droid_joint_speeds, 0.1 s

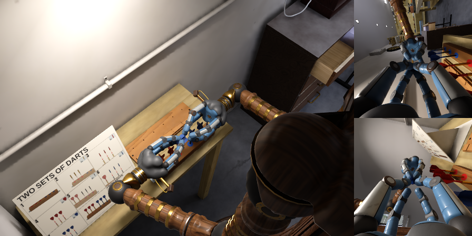R joints 11 -4 -7 82 89 -94 114, 489 17 231, 0 100 0, -59 0 -81, 22, tips 0 -20 179, 21 0 179, 0 21 179, -21 0 179. L joints 18 -2 -2 79 86 -106 -66, 490 79 231, 0 -100 0, -60 0 -80, 5, tips 0 13 179, 12 1 179, 0 -12 179, -12 0 179. Torso joints 712. Base. Camera 46 576 1431, 37 -40 -84, -70 -71 3

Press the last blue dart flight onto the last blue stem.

[-0.05, 0.01, -0.06, -0.01, 0.02, 0.11, 0.00, 0.89, 0.000, 0.000, 0.000, 0.000, 0.000, 0.000, 0.000, 0.000, 0.000, 0.000, 0.000, 0.000, 0.00, 0.00, 0.00, 0.00, 0.00, 0.00, 0.00, 1.00, 0.000, 0.000, 0.000, 0.000, 0.000, 0.000, 0.000, 0.000, 0.000, 0.000, 0.000, 0.000, 0.000, 0.000, 0.000, 0.00]
